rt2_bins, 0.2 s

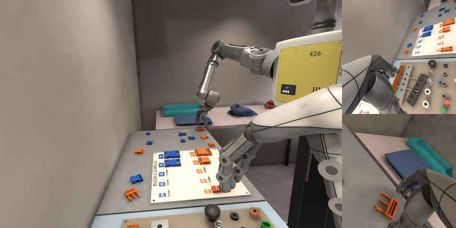R 224 -608 846, -1 1 -100, 11 -99 -1, 70, tips 12 8 134, 26 94 136, 6 94 136, -11 43 71. L 602 342 1067, 0 0 -100, -50 86 0, 104, tips 9 10 133, 25 -112 135, 6 -113 135, -11 -113 131. Base. Camera 789 487 1224, -29 -93 -23, -95 30 -4

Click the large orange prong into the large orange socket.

0 126 125 125 128 128 128 82 128 128 128 128 128 128 128 128 128 128 128 128 128 128 128 128 128 128 0 128 128 128 128 128 128 128 128 128 128 128 128 128 128 128
